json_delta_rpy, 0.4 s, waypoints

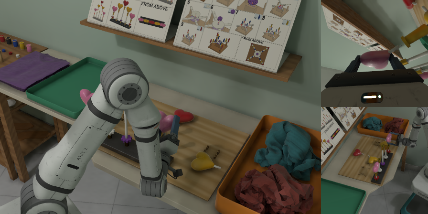R 516 22 994, 75 58 31, -22 66 -71, 82. Base. Camera -91 -639 1685, 54 62 -57, 77 -64 2

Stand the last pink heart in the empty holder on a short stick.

{"arm": {"position": {"x": 0.4, "y": 0.1, "z": -1.9}, "rotation": {"roll": -0.2, "pitch": -0.2, "yaw": 0.0}, "grip": 0.65}, "base": {"forward": 0.2, "left": 0.0, "turn_left": 0.0}}
